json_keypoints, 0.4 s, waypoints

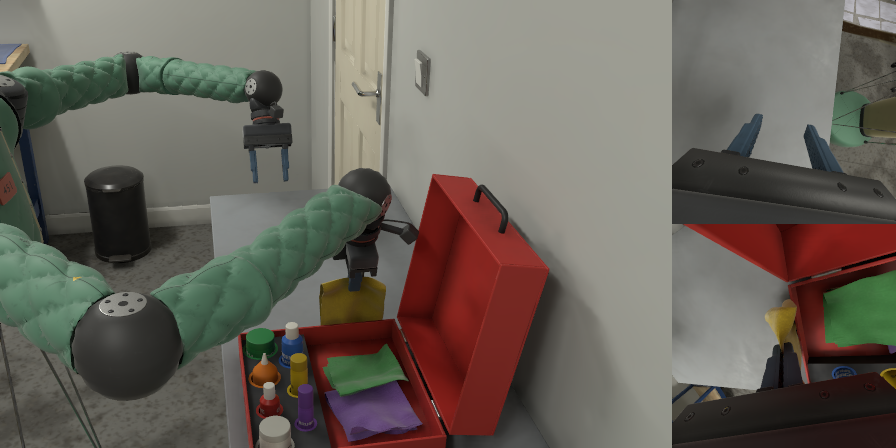R 763 -230 133, 0 30 -95, 0 -95 -30, 2. L 658 248 144, 0 -53 -85, -100 0 0, 59. Base. Camera 531 -1376 831, 15 88 -45, 99 -17 1
{"right": {"points": [763.7, -266.0, 247.3, 763.4, -219.3, 136.1, 763.4, -240.8, 129.4]}, "left": {"points": [657.5, 311.7, 245.9, 618.6, 247.7, 144.1, 697.4, 248.0, 144.4]}, "base": [0.0, 0.0, 0.000]}

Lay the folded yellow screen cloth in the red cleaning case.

{"right": {"points": [765.7, -402.1, 184.5, 765.3, -324.9, 92.0, 765.3, -343.9, 79.0]}, "left": {"points": [657.8, 311.3, 246.3, 618.9, 247.3, 144.6, 697.7, 247.5, 144.9]}, "base": [0.0, -0.1, 0.000]}
